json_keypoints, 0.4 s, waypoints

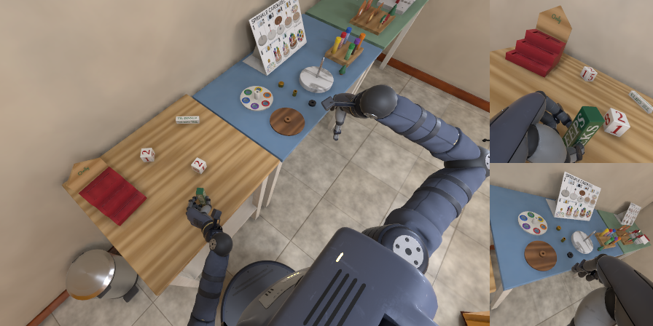R 432 -394 327, -1 0 -100, 87 -50 -1, 96, tips 15 -12 123, 21 106 124, 4 106 125, -13 107 122, -28 104 102. L 508 67 58, 71 -49 -51, -56 -83 0, 10, tips 15 -30 124, 15 -65 125, 7 -45 62, -10 -42 56, -22 -42 51. Base. Camera 160 91 906, 42 -25 -87, -49 -87 2
{"right": {"points": [432.7, -394.0, 447.4, 381.8, -364.9, 327.7, 482.5, -422.4, 327.0], "thumb": [14.9, -12.0, 123.1], "index": [21.1, 105.6, 124.2], "middle": [4.0, 106.3, 125.3], "ring": [-12.5, 106.7, 121.6], "little": [-28.1, 104.4, 102.2]}, "left": {"points": [423.0, 125.4, 119.5, 499.5, 54.4, 58.4, 516.6, 79.5, 58.2], "thumb": [15.3, -29.7, 123.9], "index": [15.0, -65.4, 125.0], "middle": [6.6, -44.8, 62.3], "ring": [-9.9, -42.2, 56.0], "little": [-21.9, -42.3, 50.7]}, "base": [0.0, 0.0, 0.000]}

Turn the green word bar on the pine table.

{"right": {"points": [432.6, -394.3, 447.2, 381.6, -365.1, 327.6, 482.3, -422.7, 326.9]}, "left": {"points": [422.3, 125.6, 115.4, 501.5, 58.5, 54.5, 512.9, 75.0, 54.4], "thumb": [15.5, -36.4, 122.5], "index": [16.8, -58.5, 123.4], "ring": [-9.9, -43.2, 56.0], "little": [-21.6, -42.3, 50.6]}}
